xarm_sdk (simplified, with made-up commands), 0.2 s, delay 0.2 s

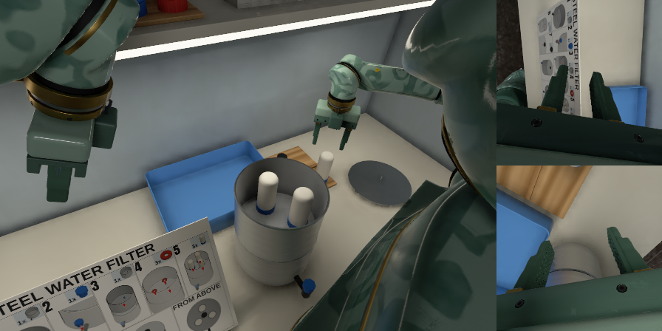R 401 -434 256, -1 2 -100, -86 -51 0, 67. L 416 192 521, 26 33 -91, 88 -46 9, 28. Base. Camera 91 196 784, 51 -51 -69, -68 -73 3
right.set_servo_cartesian([400.9, -434.0, 256.0, -179.8, 1.0, -59.5])
right.set_gripper_position(515)
left.set_servo_cartesian([415.8, 191.8, 521.4, 174.5, -24.3, 64.8])
left.set_gripper_position(216)
base.move(0.0, 0.0, 0.0)

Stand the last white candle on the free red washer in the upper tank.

right.set_servo_cartesian([432.9, -515.8, 194.9, -179.8, 0.5, -39.2])
left.set_servo_cartesian([416.0, 192.0, 521.2, 174.5, -24.3, 64.8])
